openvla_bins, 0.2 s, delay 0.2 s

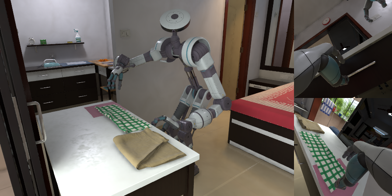R -236 -82 1545, -11 99 4, -36 0 -93, 90, tips 21 3 153, 30 113 154, 5 113 154. L 55 212 1387, -80 50 -35, 32 83 45, 50, tips 21 -23 153, 30 -94 154, 5 -93 155. Base. Camera 1394, -3 -95 -30

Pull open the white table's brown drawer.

127 128 119 134 118 121 193 128 128 128 128 128 128 128 128 128 123 132 128 126 127 130 107 128 128 128 128 128 128 128 128 128 128 128 128
